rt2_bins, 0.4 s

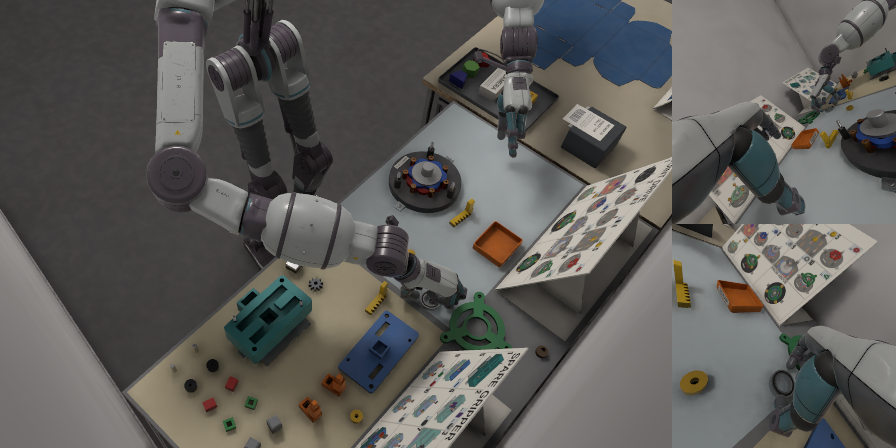R 781 -160 863, 1 1 -100, 77 64 1, 32, tips 24 22 136, 24 94 138, 9 55 93. L 621 259 968, 37 -34 -87, -64 58 -50, 73, tips 21 6 153, 21 -122 154, 9 -54 93. Base. Camera 1150 -829 2249, -40 38 -83, 66 75 3

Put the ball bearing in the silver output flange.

0 128 128 119 128 128 128 185 128 128 128 128 128 128 128 128 128 128 128 128 128 128 128 97 128 128 128 128 128 128 128 128 128 128 128 128
